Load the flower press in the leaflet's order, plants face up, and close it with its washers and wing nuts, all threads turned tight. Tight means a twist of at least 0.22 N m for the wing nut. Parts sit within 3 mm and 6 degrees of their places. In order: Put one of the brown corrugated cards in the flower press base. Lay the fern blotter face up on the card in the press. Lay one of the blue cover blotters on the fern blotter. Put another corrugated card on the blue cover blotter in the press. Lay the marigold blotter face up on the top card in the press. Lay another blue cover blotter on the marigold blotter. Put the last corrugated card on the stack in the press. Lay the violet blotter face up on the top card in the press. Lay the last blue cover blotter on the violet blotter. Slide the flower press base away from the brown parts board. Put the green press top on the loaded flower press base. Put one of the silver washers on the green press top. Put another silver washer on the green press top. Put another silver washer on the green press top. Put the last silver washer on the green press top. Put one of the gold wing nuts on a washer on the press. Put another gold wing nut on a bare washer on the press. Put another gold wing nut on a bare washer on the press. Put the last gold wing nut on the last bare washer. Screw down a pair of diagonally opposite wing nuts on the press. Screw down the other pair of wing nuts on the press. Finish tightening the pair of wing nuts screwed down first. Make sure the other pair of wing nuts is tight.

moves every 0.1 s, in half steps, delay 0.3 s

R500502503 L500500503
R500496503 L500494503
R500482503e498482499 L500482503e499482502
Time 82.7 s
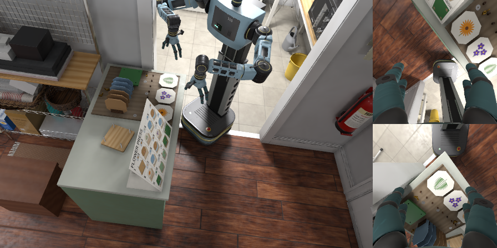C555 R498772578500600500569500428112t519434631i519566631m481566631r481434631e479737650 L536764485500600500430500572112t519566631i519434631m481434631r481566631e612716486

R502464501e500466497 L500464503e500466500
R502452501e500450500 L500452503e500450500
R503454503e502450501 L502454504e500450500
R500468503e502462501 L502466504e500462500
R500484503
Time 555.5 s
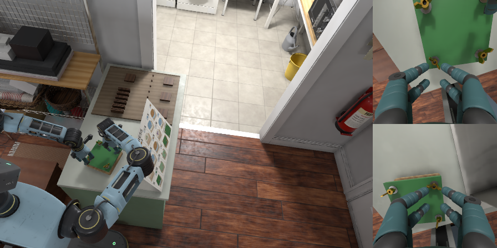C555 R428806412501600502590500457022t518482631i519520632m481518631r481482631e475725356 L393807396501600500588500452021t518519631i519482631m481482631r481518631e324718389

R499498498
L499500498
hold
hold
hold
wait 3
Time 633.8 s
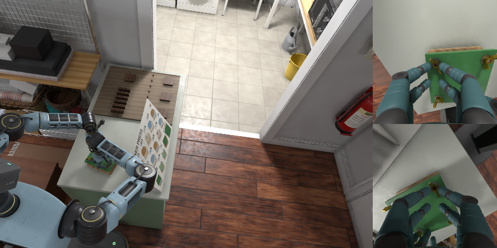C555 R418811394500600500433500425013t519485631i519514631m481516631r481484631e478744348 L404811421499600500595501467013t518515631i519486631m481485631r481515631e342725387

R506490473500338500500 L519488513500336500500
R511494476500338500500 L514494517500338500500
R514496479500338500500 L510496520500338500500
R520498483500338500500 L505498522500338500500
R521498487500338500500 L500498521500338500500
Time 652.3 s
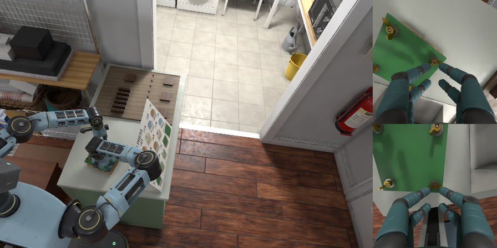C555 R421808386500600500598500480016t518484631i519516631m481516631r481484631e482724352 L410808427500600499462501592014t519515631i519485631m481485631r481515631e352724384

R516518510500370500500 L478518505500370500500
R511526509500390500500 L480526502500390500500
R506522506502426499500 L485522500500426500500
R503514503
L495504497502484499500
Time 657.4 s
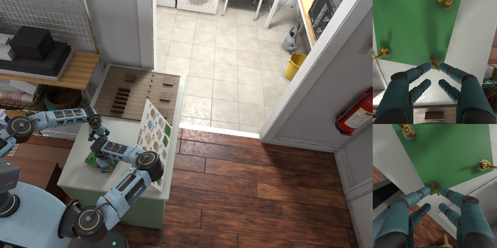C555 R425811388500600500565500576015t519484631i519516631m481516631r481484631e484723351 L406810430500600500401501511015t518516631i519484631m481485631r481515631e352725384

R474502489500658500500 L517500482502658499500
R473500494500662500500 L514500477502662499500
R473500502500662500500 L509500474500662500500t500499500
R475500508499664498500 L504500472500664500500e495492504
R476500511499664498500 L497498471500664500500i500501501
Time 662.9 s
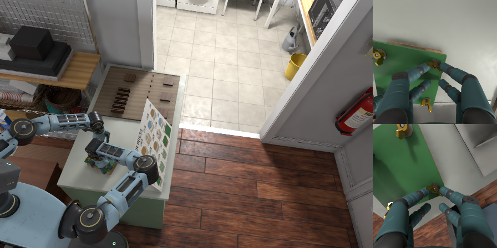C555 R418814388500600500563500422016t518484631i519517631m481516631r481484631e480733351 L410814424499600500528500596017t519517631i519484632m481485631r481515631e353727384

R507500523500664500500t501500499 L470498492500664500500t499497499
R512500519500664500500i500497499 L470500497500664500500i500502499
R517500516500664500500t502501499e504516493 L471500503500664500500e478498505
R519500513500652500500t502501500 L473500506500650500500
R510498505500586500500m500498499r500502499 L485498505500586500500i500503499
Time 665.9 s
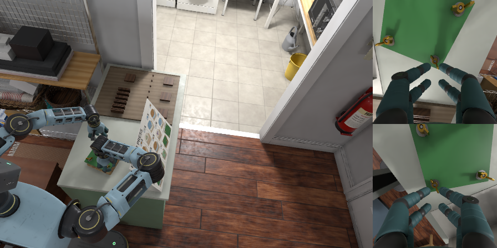C555 R425808388500600500552500586015t518484631i519516631m481515631r481485631e485723350 L405808430500600500400500493014t518515631i519485631m481485631r481515631e351721385

R499500498500500500500
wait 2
R497502497500502500500 L497502499500502500500
R495506497500504500500 L498506499500506500500
R495512497500510500500 L499512498500510500500
R497518497500512500500 L499518498500512500500
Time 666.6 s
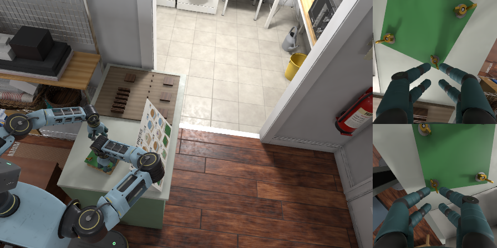C555 R426808388500600500549500587015t518484631i519516631m481515631r481485631e485723350 L405808430500600500400500490014t518515631i519485631m481485631r481515631e351721385

R499524496500510500500 L499522498500510500500
R499526496500512500500 L499526498502510499500
R494522494500540500500 L503522497502532499500
R491516490500576500500 L507516496502558499500
R486508488500604500500 L511508495500578500500
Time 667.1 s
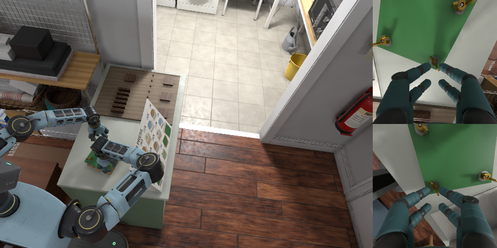C555 R425810388500600500554500584015t518484631i519516631m481515631r481485631e484725350 L405810430500600500400500495014t518515631i519485631m481485631r481515631e352723384

R484502488502614499500 L510502493500586500500
R484500490500598500500 L510500493500576500500
R488500493500576500500 L508500491502564499500
R488500495500558500500 L506500492502552499500
R491500497500550500500 L504498493500548500500
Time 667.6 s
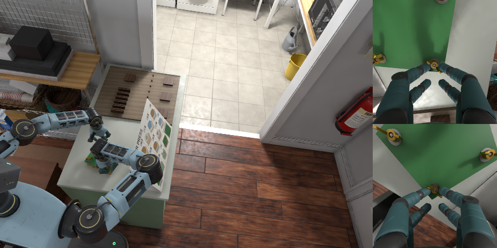C555 R424814387500600500587500550015t518484631i519516631m481515631r481485631e484728350 L407814430500600500405500532014t518515631i519485631m481485631r481515631e355727383

R491500497500548500500t502502499i500498500 L504498493500546500500
R491500497499546498500 L504498493500546500500
R491500497499546498500i500497500e493504504 L501500491500546500500i500502499
R491500499500546500500t502502499e493502504 L501500491500546500500
R491500499500548500500t503502499 L501500489500546500500t498498500
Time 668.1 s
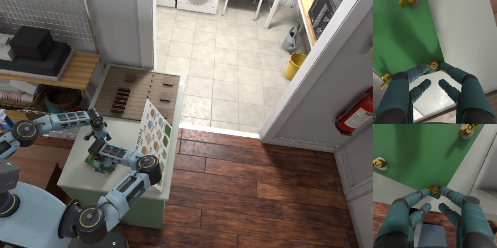C555 R422814386500600500599500511018t517483631i519517631m481515631r481485631e483730350 L408814429500600500422500563017t520516631i519483632m481485631r481515631e356728382

R492500500500546500500i500496499 L501498489500544500500i500503499
R494500500500536500500t503503499 L500498492500536500500
R496500499500524500500 L498498492500524500500t498498500
R497500499500516500500 L498500494499516498500i500504499
R497500499500512500500t502504499i500496499 L496500495499512498500t498497499
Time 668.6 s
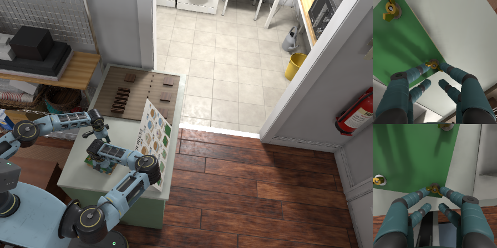C555 R420814386500600500598500478017t518483631i519517632m481515631r481485631e482731351 L410814428500600500447500585017t519516631i519483631m481485631r481515631e356728382

R497500499500510500500 L496500495500510500500
R497500499500510500500 L496500495500510500500t497497499
R498500501500510500500t502505499 L496500495500508500500i500505498
R498500501500510500500i500495499 L496498495500508500500
R498500499500510500500 L496498495500508500500t498497499
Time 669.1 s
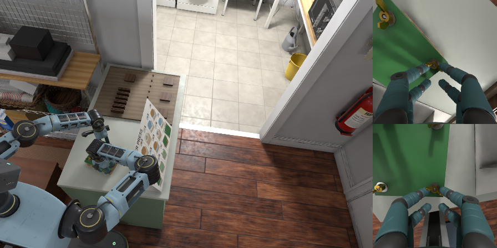C555 R420814386500600500594500467017t519483631i519516631m481515631r481485631e481731351 L410814428500600500457500590017t519516631i519483631m481485631r481515631e356728382

R498500499500510500500t502505499i500495498 L496498495500510500500i500505498
R498500499500510500500 L496498495500510500500i500506498
R498500501500510500500i500494498 L496498495500510500500t498496498
R498500501500510500500t502505498 L496498495499510498500
R498500501500510500500 L496498495499510498500
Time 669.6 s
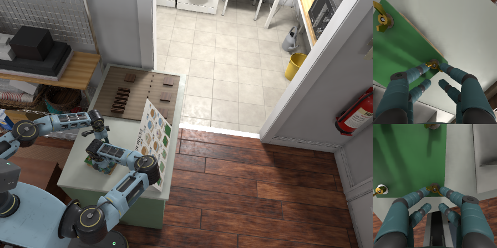C555 R419814386500600500593500462017t519484632i519517632m481515631r481485631e481732351 L410814428500600500461500592017t518517632i519483631m481485631r481515631e356728382

R498500499502510499500t502506498 L496498495500510500500t498495499i500507498
R498500499502510499500 L496498495500512500500
R499498498500500500500i500493498 L497498497500500500500t497494499
Li500508498
hold
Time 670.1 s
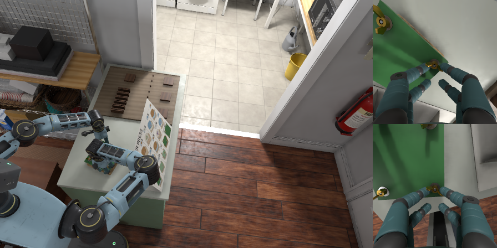C555 R419814386500600500591500458017t519484631i519517631m481515631r481485631e481732351 L410814427500600500465500594018t519517631i519483631m481485631r481515631e355728382

Ri500493498 Lt497494498
Rt502506498 Lt497494498
Ri500492498 Li500509497
R498500501500508500500 L496500495
R498500501502514499500 Lt496493497
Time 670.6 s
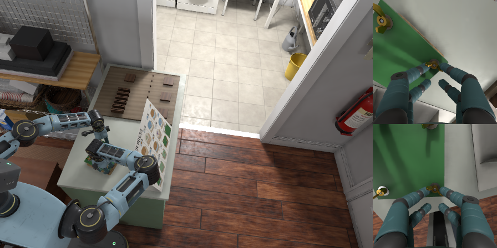C555 R419814386500600499591500459016t519484631i519516631m481515631r481485631e481732351 L410814427500600500464500593017t519516632i519483632m481485631r481515631e355728382

R498500501502520499500
R496500501502524499500 Li500510497
R496500501500524500500
R496500501500526500500 L496500495i500510496
R496500501500526500500i500491497 Lt497492497
R497500503500526500500 Li500510496
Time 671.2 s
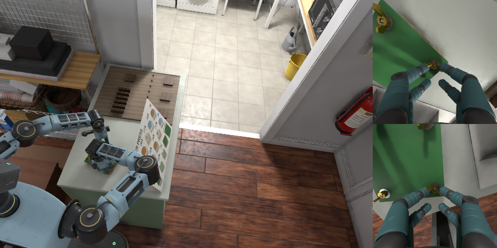C555 R419814386500600500588500453016t519484631i519516631m481515631r481485631e481732351 L410814427500600500464500593017t518517631i519483632m481485631r481515631e355728382

R497500503500526500500t502507497
R499500503502526499500 Lt497491497
R499500503502526499500
R499500503502526499500i500490497 Li500511496
R497500503500526500500
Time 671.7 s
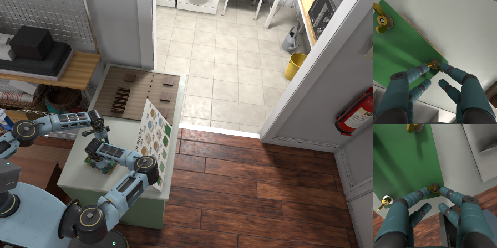C555 R418814387500600500579500439016t519484631i519517631m481515631r481485631e480733351 L410814427500600500464500593017t518517631i519484631m481485631r481515631e355728382

R497500503500526500500
R499500502500526500500i500490496 Lt497490497
R499500502500526500500 L496500495
R499500503500526500500
R499500503500526500500t502507498 Li500512496
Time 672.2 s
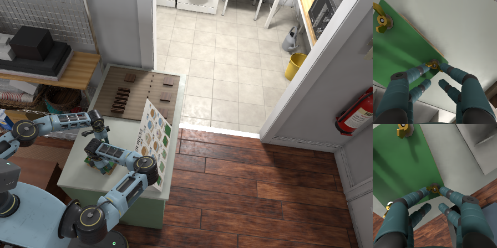C555 R417814387500600500569500428016t519484631i519516631m481515631r481485631e480734351 L410814427500600500464500593017t518517631i519484631m481485631r481515631e355728382

R499500502502526499500i500489496
R499500502502526499500
R499500502500526500500 Lt498489497
R499500502500526500500
R499500502500526500500t502507498i500488496 Li500513496
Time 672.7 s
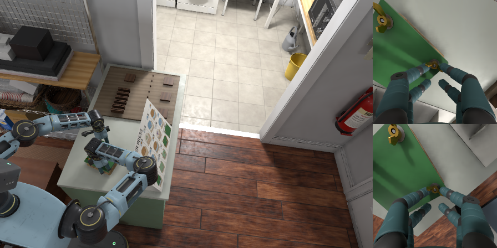C555 R417814388500600500558500418016t518484631i519517631m481515631r481485631e480735351 L410814427500600500464500593017t518516631i519484631m481485631r481515631e355728382

R499500502500526500500 Lt497489496
R499500502500526500500
R499500504500524500500 Li500513495
R499500502500522500500
R499500502502518499500i500487496 Li500514495
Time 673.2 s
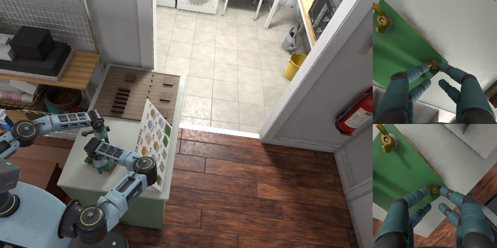C555 R417814388500600500545500410016t518484631i519517631m481515631r481485631e479735351 L410814427500600500464500593016t519516632i519483631m481485631r481515631e355728382

R499500503502516499500
Rt504508497i500486496
R499500498500498500500 L497498497500500500500
Ri500485495 Lt497489495
Li500514494
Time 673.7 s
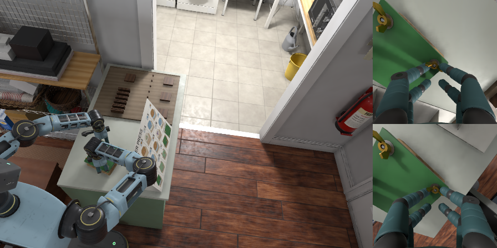C555 R416814389500600500535500406017t517484631i519517631m481515631r481485631e479736351 L410814427500600500464500593016t519516632i519483631m481485631r481515631e355728382

Rt505508497i500485495 Li500515494
hold
R501500497500490500500t505504497i500488495m500504500r500497500 L495498497500488500500t498493496i500512495m500497500r500503500
R504500492500460500500 L492498502500458500500t499494496i500511495
R507498489502426499500t504503497m500503500r500497500 L489496505500424500500m500497500r500503500
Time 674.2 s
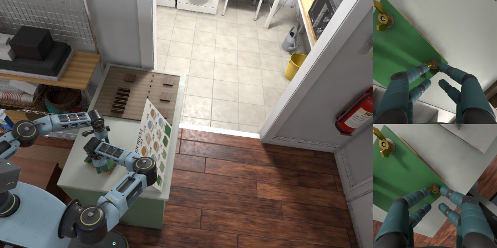C555 R416814389500600500537500407017t518484631i519517632m481515631r481485631e479736351 L410814427500600500463500593016t518516631i519483631m481485631r481515631e356728382

R512496486502392499500i500490495 L484494509500390500500t499494497i500509495
R517484486502370499500t503503499i500491496 L482484510501368502500t499496499i500507496
R519466486502358499500t501502499i500494497 L478466509501358502500t499499500i500505498
R531452491500354500500t500501500i500498499 L472452504500374500500t501501501i500502499
R551450497500352500500t498498501i500508503 L463448497500416500500t502506503i500495503
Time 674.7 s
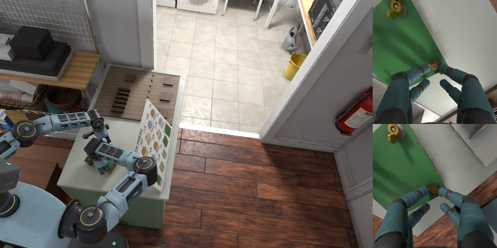C555 R417814387500600500565500424013t522484629i519513630m481518631r481482631e480735351 L409814428500600500434500575009t517513628i519487629m481482631r481518631e356728382

R574456515500350500500t496499501i500504503m500496499r500504499 L452454488500476500500t502504502i500496503m500504499r500496499
R595466538500350500500t497506498i500492498m500485494r500516494 L445466477500546500500t501496499i500505499m500514495r500486495
R596478569500350500500t498501500i500499500m500494498r500506498 L443478459498600501500t501499500i500500501m500505499r500495499
R583490600499350498500t499510497i500486494m500484493r500516493 L450486438498632501500t500492497i500511496m500513495r500487495
R551498618499352498500t499496502i500509503m500506503r500494503 L462492418498646501500t500503502i500493503m500495503r500505503
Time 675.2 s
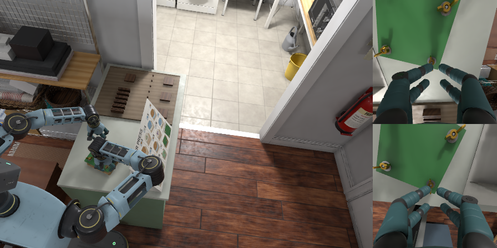C555 R425806386500600501599500513011t521485630i519512629m481518631r481482631e487727348 L404806429500600501401500514011t518515630i519488629m481482631r481518631e348720386

R511504624500358500500 L476498401498652501500t500504502e453468504
R482508606502380499500 L492502394498652501500i500491503m500492503r500508503e469480501
R476506572502416499500 L511506392498650501500e494488500
R481504539502450499500t500499501 L526508400498636501500
L530506420498610501500
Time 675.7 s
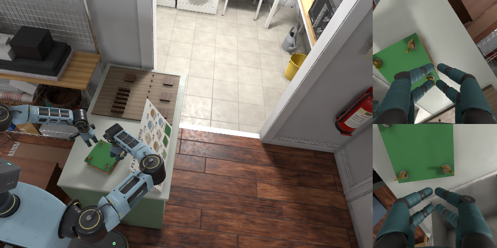C555 R439804405500600499542501591007t518487630i519510629m481511629r481489629e485724349 L395803418500600501441499581008t518513630i519489630m481488630r481512630e334712389

L525506444498576501500
L515504468
L505502484500520500500
hold
hold
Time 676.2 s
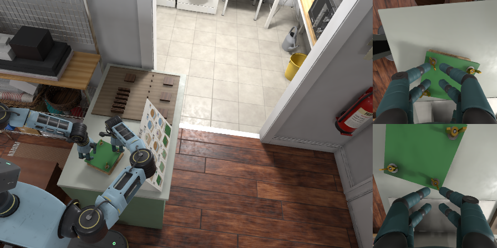C555 R436805415500600499506501600015t518484631i519515631m481515631r481485631e477726355 L399805402500600501517499598014t519515631i519485631m481484631r481516631e334710389

hold
L499498498
R499504498 L500504500
R500512500502502499500 L500512500500502500500
R498522501 L500522500
R500528500500500500500 L500528500500500500500
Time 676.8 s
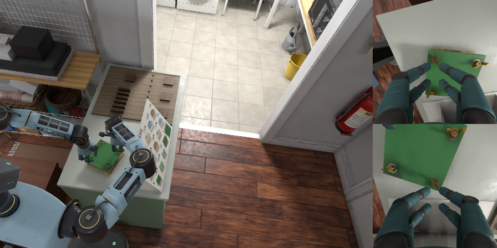C555 R436805415500600499505501600015t518484631i519515631m481515631r481485631e477726355 L400805399500600500530500595014t519515631i519485631m481484631r481516631e335710389

R500532500500498500500 L500532500500496500500
R499532498 L499532498
R499528496500510500500 L497528497500520500500
R498520492500536500500 L495522489499568498500
R496514489500554500500 L491514484499598498500
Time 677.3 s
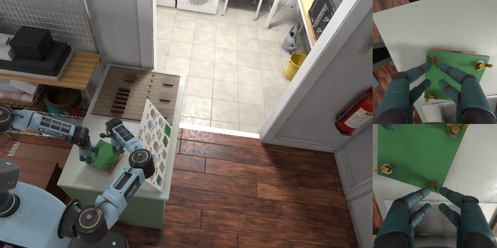C555 R436809415500600500505500600015t518484631i519516631m481515631r481485631e476728355 L400809399500600500531500595014t519515631i519485631m481484631r481516631e336713389

R496506489502554499500 L491506484501594497500
R497502490502544499500 L490502488502576499500
R498500492502534499500 L491500490500562500500
R498498492500530500500e499496502 L491500492500556500500
R498498492500528500500e499494502 L491500492500552500500
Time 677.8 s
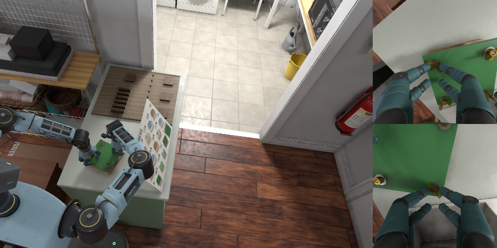C555 R436814414500600499527501596015t518484631i519516631m481515631r481485631e475730355 L399814398500600500565500576015t519516631i519485631m481484631r481516631e336716389

R498498494500528500500 L492500494500550500500
R498498494500528500500 L492498494500550500500
R496498493500528500500 L492498494500550500500t500499500
R496498493500530500500 L492500494500550500500e498496501
R496498493500530500500 L491500497500552500500
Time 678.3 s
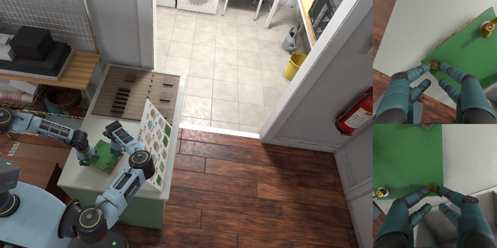C555 R436814413500600500545500589016t518484631i519516631m481515631r481485631e476729355 L398814397500600500587500548015t519516631i519485631m481484631r481516631e334716389

R496498495500528500500t501501499i500499500 L491500497500552500500
R496498495500528500500 L491498497500550500500t499499499
R496498495500528500500 L491498497500550500500
R496498495500528500500 L491500499500550500500
R496498495500530500500t500502500 L491500499500552500500
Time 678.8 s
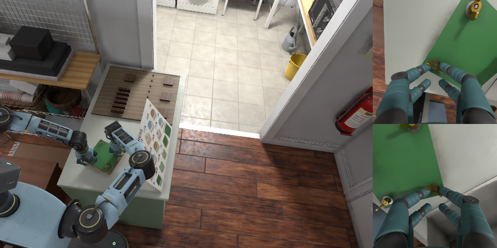C555 R435814412500600500563500577016t518484631i519516631m481515631r481485631e476729355 L396814396500600500599500512015t519516631i519484631m481484631r481516631e333715389

R496498495500530500500 L489500499500552500500
R494498495500528500500 L489498499500550500500
R494498495500528500500 L489498499500550500500
R494498495500528500500 L492498500500550500500t500499500
R494498495502528499500 L492498500500552500500
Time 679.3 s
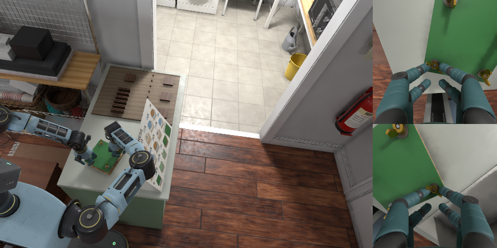C555 R434814412500600500577500563016t519484631i519516631m481515631r481485631e476729354 L395814396500600500597500477015t518515631i519484631m481484631r481516631e332715389

R494498495502530499500i500499500 L492498502500552500500
R494498495500530500500 L490500503500550500500
R494498495500528500500 L490500503499550498500
R495500497500528500500 L491500505499550498500
R495500497500528500500 L493498504500550500500e498496501
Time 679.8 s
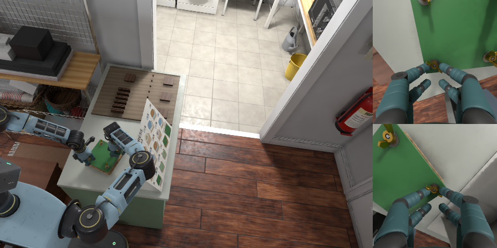C555 R434814411500600500587500549015t518484631i519516631m481515631r481485631e476730354 L393814397500600500586500449015t518515631i519484631m481484631r481516631e330715389

R495498497500530500500 L493498504502550499500
R495498497500530500500 L493498504502552499500
R495498497500530500500t501502499 L493500504500552500500
R495498497500528500500 L495500506500552500500
R495498497500528500500 L495500506500548500500t500500501
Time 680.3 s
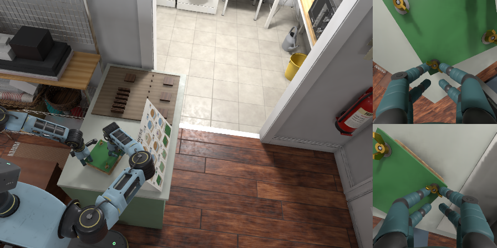C555 R433814411500600500596500529015t518484631i519516631m481515631r481485631e476730354 L392814398500600500561500420015t518515631i519484631m481484631r481516631e329715389

R495498497502526499500 L495498506500546500500i500501500
R496498499502520499500 L496498501500524500500i500502499
Ri500499499 L501498496500484500500t500499500
R498498499500506500500 L503494489500436500500t500499499
Rt500502499i500500499 L509488483500392500500e506492500
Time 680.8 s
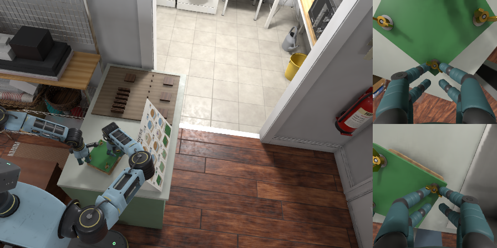C555 R432814411500600500599500510015t519484631i519515631m481515631r481485631e476730354 L391814399500600500530500405016t519516632i519484631m481484631r481516631e329715389

Ri500501500e495500504 L513482481500362500500i500501500e513486500
L518478484500346500500i500499501
Rt500501500 L521478487500340500500t500501500
Ri500500501 L524478490500338500500
L526482496500338500500
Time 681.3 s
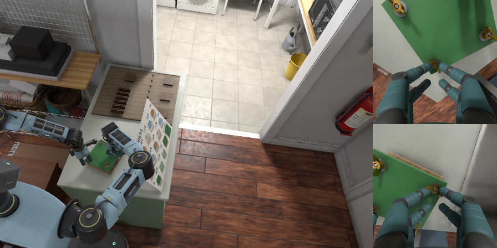C555 R432814411500600500600500505014t519485631i519515631m481515631r481485631e475730355 L392813398500600500559500419013t519515631i519485630m481484631r481516631e329714389

L525488501500338500500e527494498
Rt500501500 L523492507500338500500e527496498
L521496512500336500500e529496497
L515498516500338500500
L510498520500338500500
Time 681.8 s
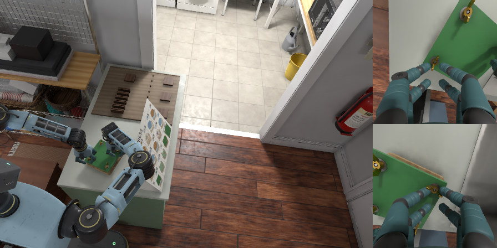C555 R432814411500600500600500505015t519485631i519516632m481515631r481485631e476730355 L397809396500600500597500525015t519516631i519484631m481484631r481516631e332712389

L506498521500338500500
L501498523500336500500
L497498524500340500500
L492498521500346500500
L489496518500360500500e504490499
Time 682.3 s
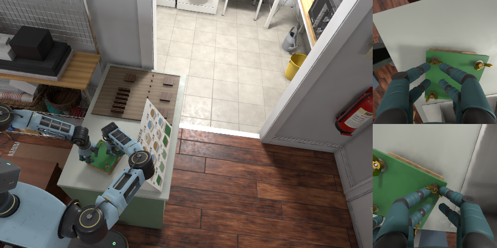C555 R432814411500600500600500505015t519485631i519516632m481515631r481485631e476730355 L400808400500600500521500598016t519516631i519484631m481484631r481516631e336711389

L485496513500376500500e502488499
L488496508500404500500
L493496504500440500500
L496498501
hold
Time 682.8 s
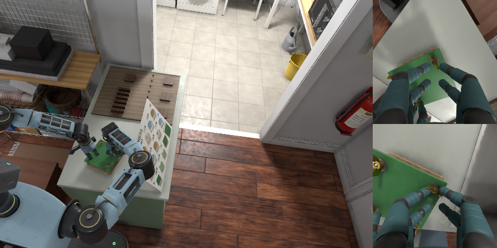C555 R432814411500600500600500505015t519485631i519516632m481515631r481485631e476730355 L399808404500600500428500569016t519516631i519484631m481484631r481516631e337710388

Rt500500499
hold
hold
R499478498500502500500t500501500 L499502496500502500500
R499462498500496500500 L499504496500508500500
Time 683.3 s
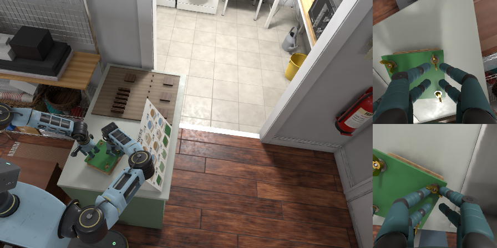C555 R432814411500600500600500505016t519484631i519516632m481515631r481485631e476730355 L398808405500600500412500548016t519516631i519484631m481484631r481516631e337709388

R506464498500460500500 L502506493500536500500
R513480500500422500500 L506506492500560500500
R513498500500424500500 L506508492500556500500
R508510500500450500500t500499500 L505514494500536500500
R504520499 L501522498
R497524499500500500500 L499524498502510499500
